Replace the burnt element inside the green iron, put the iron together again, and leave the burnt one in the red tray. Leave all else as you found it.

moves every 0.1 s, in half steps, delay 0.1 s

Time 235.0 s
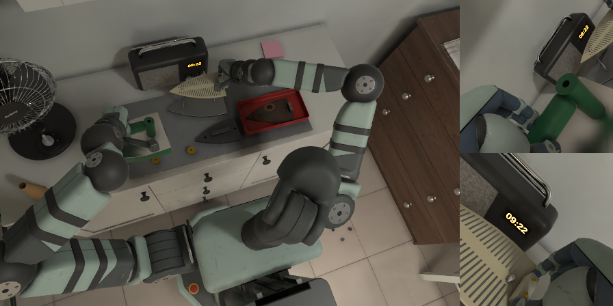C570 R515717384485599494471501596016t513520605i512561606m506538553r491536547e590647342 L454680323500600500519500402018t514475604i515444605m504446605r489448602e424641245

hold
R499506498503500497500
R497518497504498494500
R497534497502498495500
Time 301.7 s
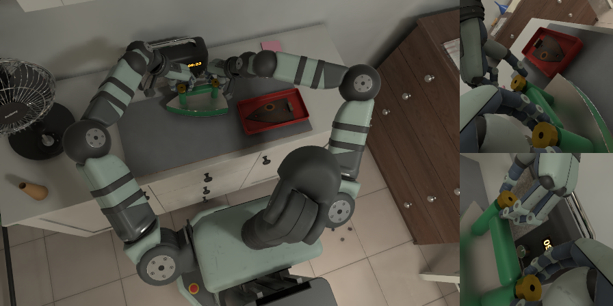C570 R510719383501600500411501546027t513519605i520559605m505558605r492537547e593653345 L483719377500600499411500455027t512480605i521442606m505441605r492464547e438656302

R501498497500390500500t500498500r500499502 L499498498501390502500i499497499m500498500r500502505
R501500497500390500500i500501500m500501500r500498505 L500498500500390500500t500501500r500502506
R499500498498390501500r500498505 L500498500500390500500r500501505
R499498498497390499500m500501500r500498505 L502500499500390500500t500499500e554476524
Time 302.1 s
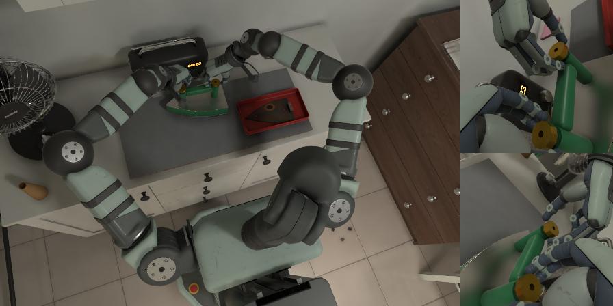C570 R510719384500600501405500468030t513517605i520561605m505560605r492535551e584655348 L482719377500600499470499404032t513483605i520439605m505439605r492466553e438651298

R500498496499390498500r500499504 L502500499500390500500
R500496496500398500500 L501500497500398500500
R500494496500434500500 L501498497503434501500
R502496495499474498500r500500501 L501498497503474501500
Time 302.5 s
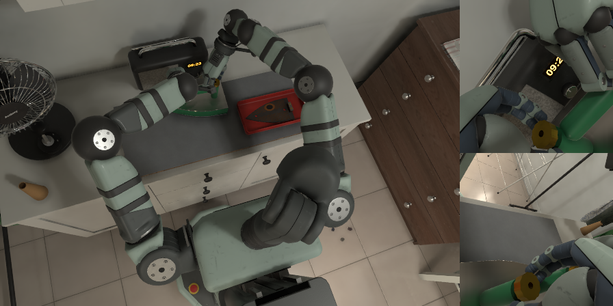C570 R509718384500600501447501415031t513517605i520561605m505561605r492534555e563659347 L482719377500600500536500407031t513482605i520439605m505439605r492466555e453647305

hold
hold
hold
L502500499
